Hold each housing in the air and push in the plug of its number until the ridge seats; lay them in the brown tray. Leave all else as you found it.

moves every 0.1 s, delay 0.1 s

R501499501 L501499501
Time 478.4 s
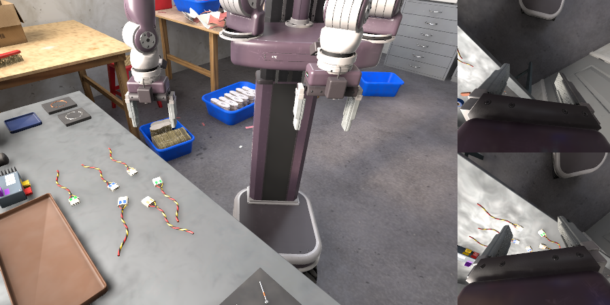C536 R449607425500600500600500495094e464481438 L550584387501600500600499496094e575475426

R501502501 L501502501
R501508501e500510500 L501509501e500510500
R501517501e500518500 L501517501e500519500
R501523501e499524499 L501523501e500524499
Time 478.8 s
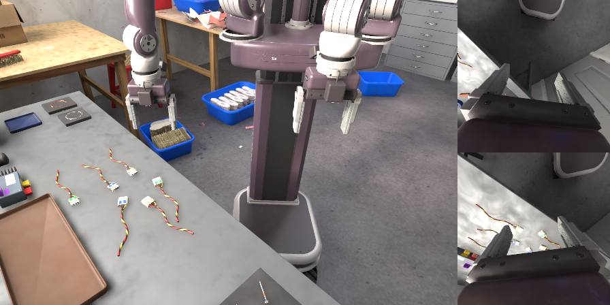C536 R449610425500600500600500495094e464483437 L550588387501600500600499496094e575477426

R501525500e498525498 L501525501e499524498
R501523500e499524499 L501524501e499523498
R501519501e501520501 L501520501e500521500
R501512501e503515503 L501512501e502517503
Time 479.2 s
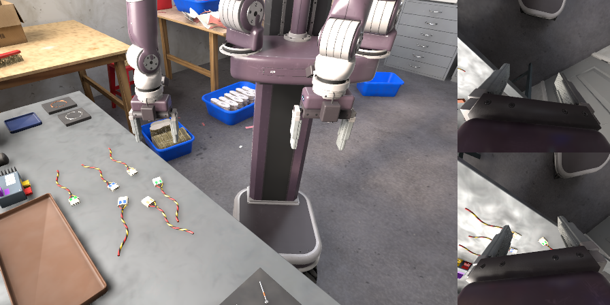C536 R449620425500600500600500495094e463494437 L550598387501600500600499496094e574487425

hold
hold
L501499501
hold
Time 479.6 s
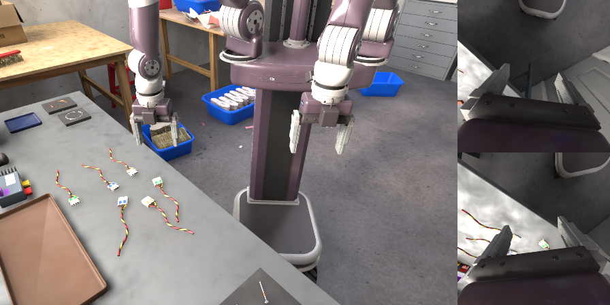C536 R449622425500600500600500495094e465497438 L550600387501600500600499496094e575491426

hold
R501500497500497500460 L484502501504492504460
R501500493500494500460 L467504500509484509460
R501501488500492500460 L454507499512478512460
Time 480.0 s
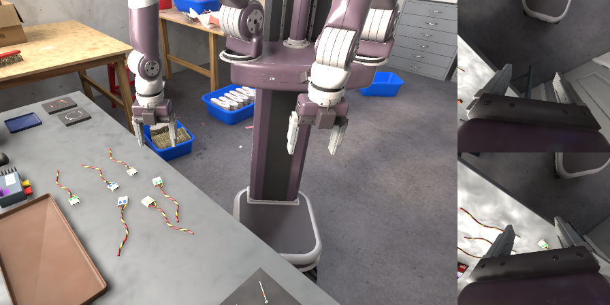C536 R450623424500600500600500498067e464497437 L545601387497600504600503504070e574492425

R501502485500491500484 L447508498513474514483
R501502484499490500500 L444507498514472515500
R502501484499489500500 L443506497515472516500
R502501484499489500500 L443505497515473516500
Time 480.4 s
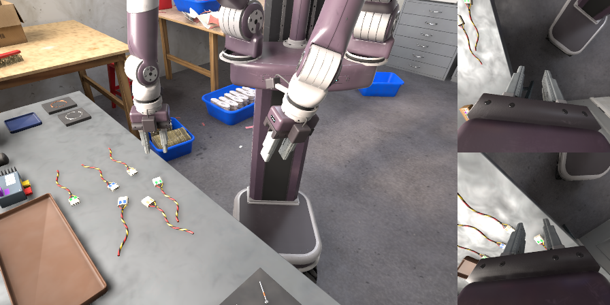C536 R449624417500600500599500512038e466499434 L523604386475595518589515542038e568501419

R502501484500489501500 L443505497514473516500
R501501485500489501500 L443505496514472516500
R501502486499489500500 L444505495514472516500
R501502487499489500500 L444505494514472516500
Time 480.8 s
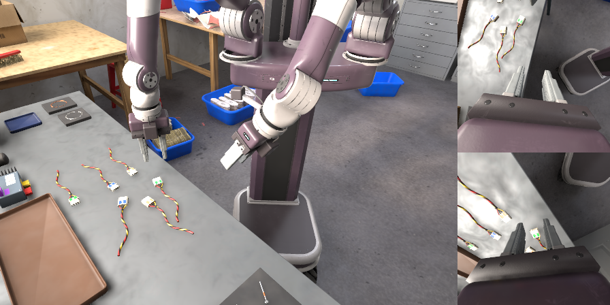C536 R450625410500600500596500528038e467501430 L499607385449583522562518577038e562513415

R502502489500490500500 L444504493514472516500
R501502489500491500500 L446504493514472515500
R501504489499493500500 L450504493513474514500
R501507492499495500500 L459503495511478512500
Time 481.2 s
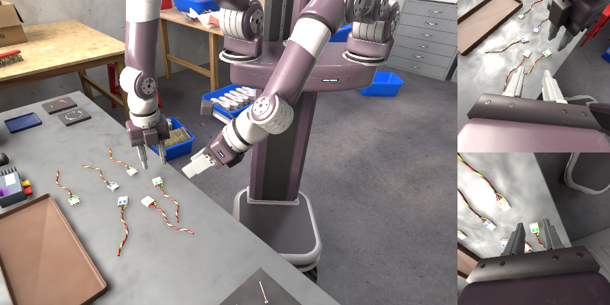C536 R450626405500600500591500542038e468503427 L475610382427567513524508597038e555525415

R501509496500496500500 L471502496508484510500
R501506499 L485500498504491506500
R502502500
hold
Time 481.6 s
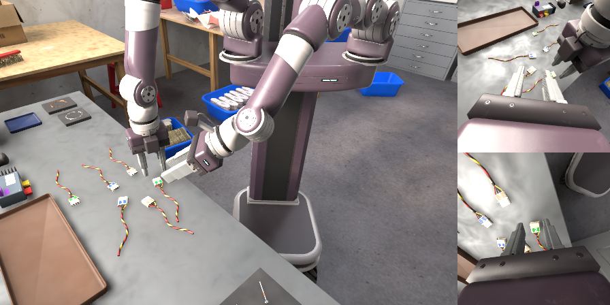C536 R450630403500600500589500546038e467507424 L465611381419558504505500600038e550533416

hold
hold
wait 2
R501498502 L501498502
hold
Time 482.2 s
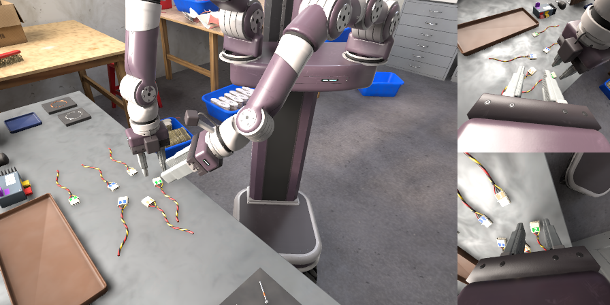C536 R450630403500600500589500546038e467507424 L465611381418558504505500600038e550533417

hold
hold
R501507501
R501515501
R501515501
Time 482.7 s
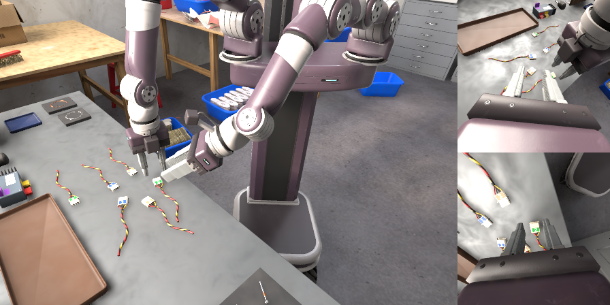C536 R450631403500600500589500546038e467508424 L465611381418558504505500600038e550533417

R501511501
R501507501
R501505501
hold
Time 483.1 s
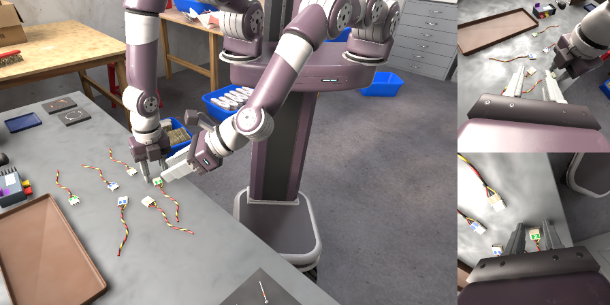C536 R450636403500600500589500546038e466512422 L465611381418558504505500600038e550533417

hold
hold
R501499501500500500462
hold
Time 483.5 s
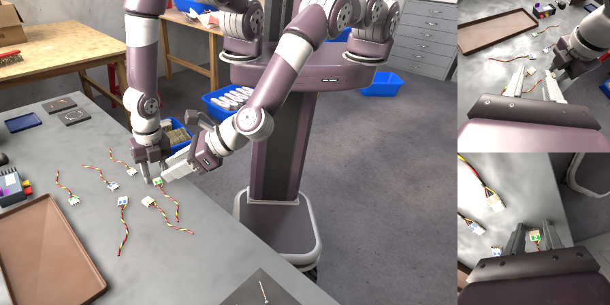C536 R450637403500600500589500546038e465513422 L465611381418558504505500600038e550533417

hold
hold
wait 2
R502483497499497500500
R503469493499493500500
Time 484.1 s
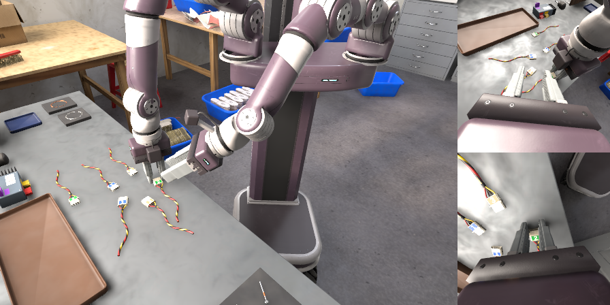C536 R450637404500600500589500546023e465513422 L465611381418558504505500600038e550533417

R503470490500486500500
R504481488501479500500
R504488486500475500500
R504490484500475500500
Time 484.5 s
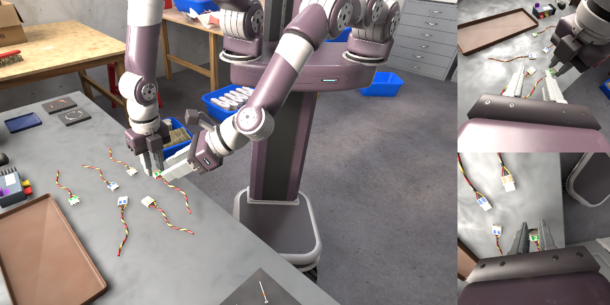C536 R451626399500600500575500566023e470505424 L465611381418558504505500600038e550533417

R504489483500475500500
R505489482500474500500
R506490481499474500500
R505490481499475500500
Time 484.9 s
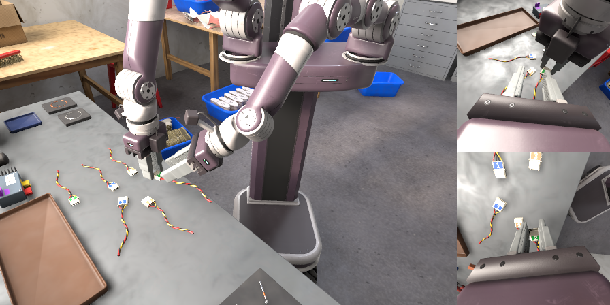C536 R453623391500600500545500589023e473504422 L465611381418558504505500600038e550533417

R504490482499476500500
R504491484500478500500
R504492488500482500500
R503494491500487500500
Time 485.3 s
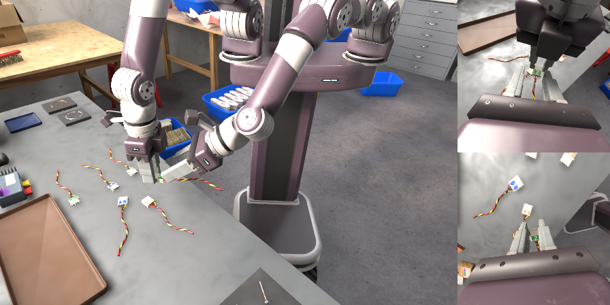C536 R454620384500600500516500599023e476505420 L465611381418558504505500600038e550533417

R502497496
R501498499499498500500
hold
hold
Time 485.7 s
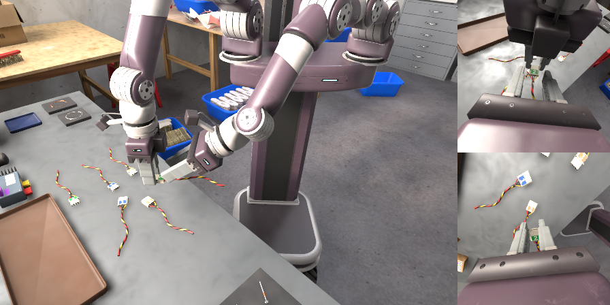C536 R454618381500600500504500600023e476505419 L465611381418558504505500600038e550533417

hold
R501499501 L497508502500499500500
L494516503
L494517504
L495513503499500500500
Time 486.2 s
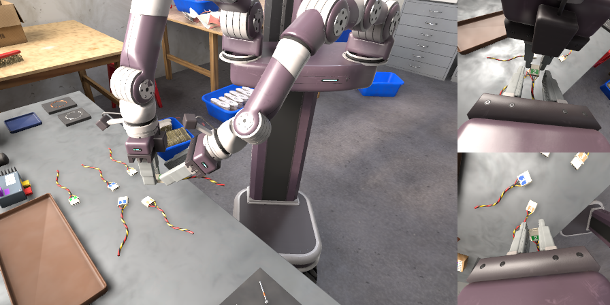C536 R454618381500600500504500600023e476504419 L463614382419558503504500600038e549536417

L497509502
L499506502
hold
hold
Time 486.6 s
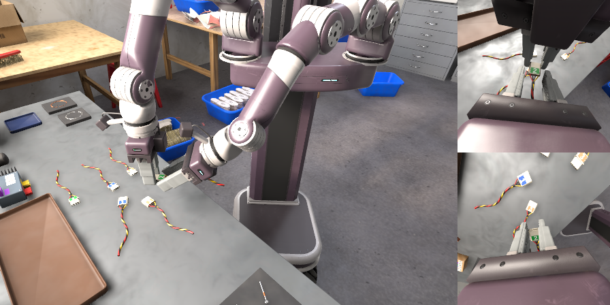C536 R454618381500600500504500600023e476504419 L461619382419558503504500600038e548541417

L501499501
hold
L501499501500500499462
hold
L501499501500500500500
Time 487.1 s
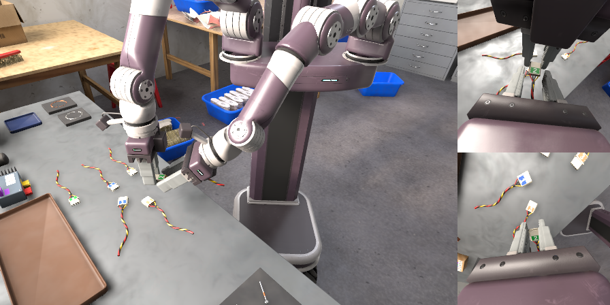C536 R454618381500600500504500600023e476504419 L461619382419558503504500600038e548541417

hold
hold
hold
R501499501500500500515
hold
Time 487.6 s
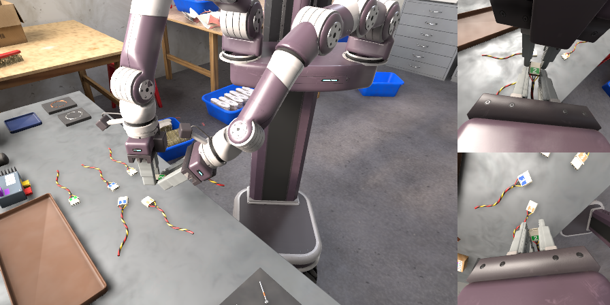C536 R454618381500600500504500600023e476505419 L461619382419559503504500600022e548541417

hold
hold
L501498502
hold
hold
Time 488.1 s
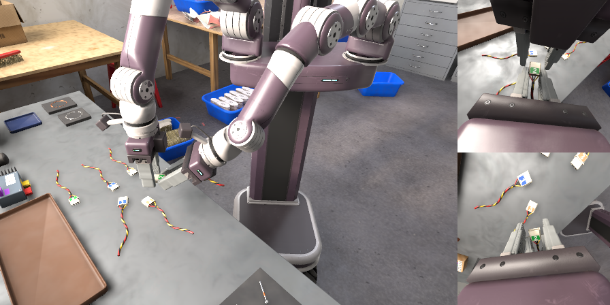C536 R454618381500600500504500600038e476505419 L461619382419558503504500600022e548541417

hold
R486499502500503500500
R470500502500506500500
R458503503499514500500
R452505504499521501500
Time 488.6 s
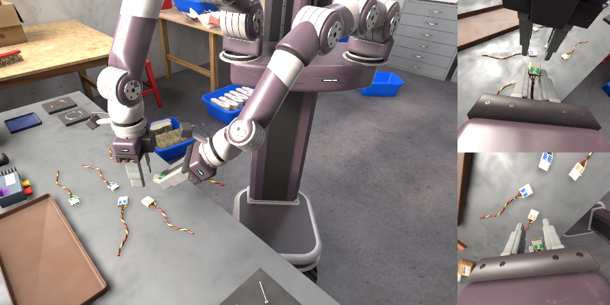C536 R446619382500600500511500599038e473506420 L461619382419558503504500600022e548541417

R449506504499524502500
R449507504498524502500
R448507504498524501500
R448507504498524501500
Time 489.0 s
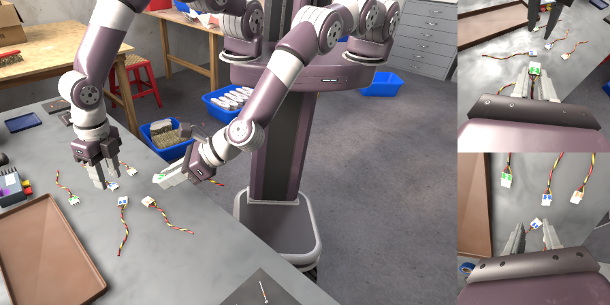C536 R424622383499600498544502590038e462515422 L461619382419558503504500600022e548541417

R450507504499525502500
R454508504499525502500
R465511503498520502500
R479514502499514502500
